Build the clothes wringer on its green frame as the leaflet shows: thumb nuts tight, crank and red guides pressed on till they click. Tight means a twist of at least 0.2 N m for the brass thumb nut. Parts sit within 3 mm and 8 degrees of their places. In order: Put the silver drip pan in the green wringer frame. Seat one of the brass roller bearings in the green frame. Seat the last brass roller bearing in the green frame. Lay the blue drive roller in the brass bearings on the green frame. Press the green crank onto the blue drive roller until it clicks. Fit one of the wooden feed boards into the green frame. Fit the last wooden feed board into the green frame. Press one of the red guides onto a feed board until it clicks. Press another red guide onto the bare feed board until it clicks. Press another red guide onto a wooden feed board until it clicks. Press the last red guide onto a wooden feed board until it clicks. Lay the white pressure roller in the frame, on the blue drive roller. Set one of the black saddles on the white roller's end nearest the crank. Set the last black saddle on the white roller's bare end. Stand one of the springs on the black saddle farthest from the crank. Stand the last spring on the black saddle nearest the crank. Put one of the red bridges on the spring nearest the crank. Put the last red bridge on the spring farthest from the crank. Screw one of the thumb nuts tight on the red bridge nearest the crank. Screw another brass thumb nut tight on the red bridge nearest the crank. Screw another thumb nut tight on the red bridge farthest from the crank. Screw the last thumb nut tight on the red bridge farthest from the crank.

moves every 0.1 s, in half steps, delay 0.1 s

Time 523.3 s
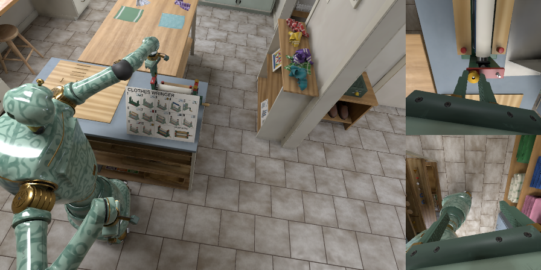C557 R441737302500600501512501401110e400703244 L448754529500600500454500411022e424688463

L497498499500608500500
L497498499501608502500
L497498499501606502500
L498498501501606502500
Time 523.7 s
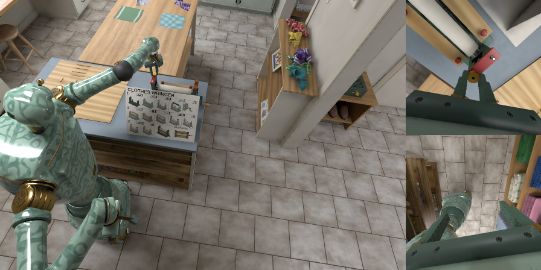C557 R441737302500600501512501401110e400703244 L449754529500600500404500470022e424689462

L498498501501608502500
L498498501501608502500
L497498499501584502500
L497498499501542502500
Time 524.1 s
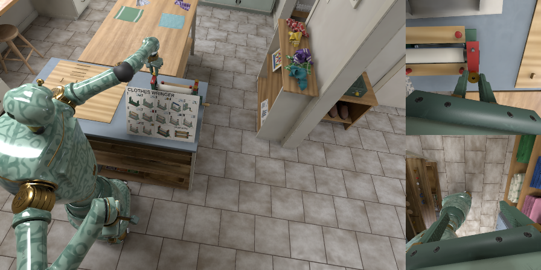C557 R441737302500600501512501401110e400703244 L449754529500600501411500546022e425690462

hold
hold
L496498502501456502517
L496498502503412501500e497494499
